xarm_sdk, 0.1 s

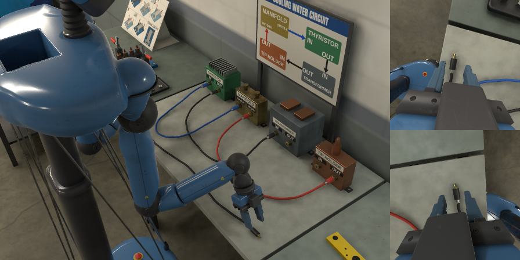R 349 -409 60, 4 -35 -94, -100 -6 -2, 42. L 301 386 62, 1 38 -92, 100 6 3, 42. Base. Camera -262 -1133 1223, 38 68 -63, 84 -54 -6
right.set_servo_cartesian([349.4, -408.6, 60.1, -178.7, -20.3, -87.1])
right.set_gripper_position(376)
left.set_servo_cartesian([300.7, 385.5, 61.7, 178.2, -22.3, 94.0])
left.set_gripper_position(376)
base.move(0.0, 0.0, 0.0)

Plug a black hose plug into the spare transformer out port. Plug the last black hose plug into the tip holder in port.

right.set_servo_cartesian([349.7, -407.7, 35.9, -179.7, -19.7, -86.7])
left.set_servo_cartesian([300.1, 384.6, 37.5, 179.8, -21.9, 93.9])
base.move(-0.1, -0.1, 0.0)
